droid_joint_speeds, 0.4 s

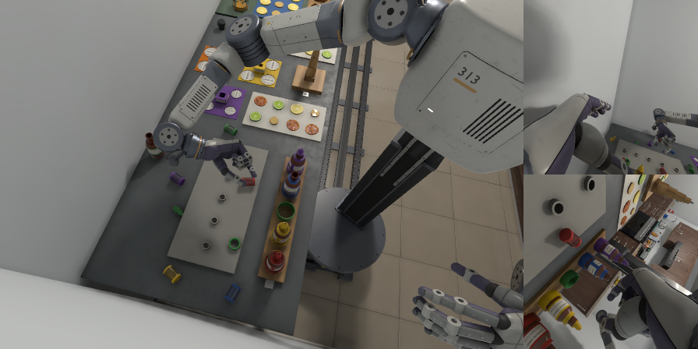R joints 35 58 -48 73 127 -109 152, 412 -303 170, 4 96 -28, -96 -3 -26, 15, tips 15 26 124, 15 68 126, 7 43 71, -10 41 64, -21 39 58. L joints 15 24 8 131 85 -75 24, 425 113 414, -9 -85 -52, -85 34 -41, 96, tips 15 11 123, 21 -104 125, 4 -104 125, -13 -105 122, -28 -103 103. Torso joints 851. Base. Camera 662 -72 860, -37 -27 -89, -67 74 5

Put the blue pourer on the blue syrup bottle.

[0.74, 0.15, -0.94, -0.05, -0.83, -0.03, -0.71, 0.84, 0.000, 0.000, 0.000, 0.000, 0.000, 0.000, -0.002, 0.000, 0.004, 0.000, -0.002, 0.003, -0.001, 0.001, 0.003, -0.01, 0.00, 0.00, 0.00, 0.00, 0.00, -0.01, 0.00, 0.000, 0.000, 0.000, 0.000, 0.000, 0.000, 0.000, 0.000, 0.000, 0.000, 0.000, 0.000, 0.000, 0.000, 0.000, 0.002, 0.000, 0.000, 0.000]
